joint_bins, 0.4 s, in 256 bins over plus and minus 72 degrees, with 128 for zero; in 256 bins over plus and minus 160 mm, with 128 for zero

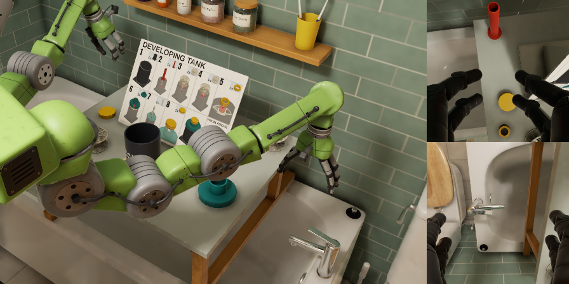R joints 30 60 29 20 127 139 7, 618 -502 137, 0 0 -100, 0 100 0, 126, tips 18 -74 147, 18 74 147, -18 74 147, -18 -74 147. L joints 11 51 40 31 54 -129 119, 734 295 212, 35 -6 -94, -16 -99 1, 41, tips 18 29 147, 18 -28 147, -18 -28 147, -18 28 147. Torso joints 642. Base. Camera -314 -737 973, 68 39 -62, 53 -85 5

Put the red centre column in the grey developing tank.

128 128 128 128 128 128 128 255 128 128 128 128 128 128 128 128 128 128 128 128 127 141 98 133 103 184 105 83 128 128 128 128 128 128 128 128 128 128 128 128 128 128 128 128
